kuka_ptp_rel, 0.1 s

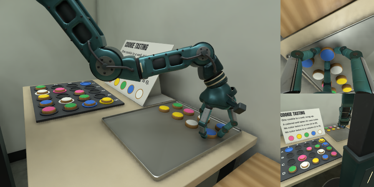R joints 29 29 77 -14 -68 -158, 527 -275 20, 0 0 -100, -64 76 0, 44, tips 0 -30 152, 26 15 152, -26 15 152. Torso joints 710. Base. Camera 91 -558 296, 48 81 -33, 87 -49 5

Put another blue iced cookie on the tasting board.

GRIP(26.4)
SET_thumb({thumb_x 0.0, thumb_y 4.4, thumb_z -2.0})
SET_index({index_x -5.8, index_y -2.5, index_z -2.0})
SET_middle({middle_x 4.9, middle_y -2.5, middle_z -2.0})
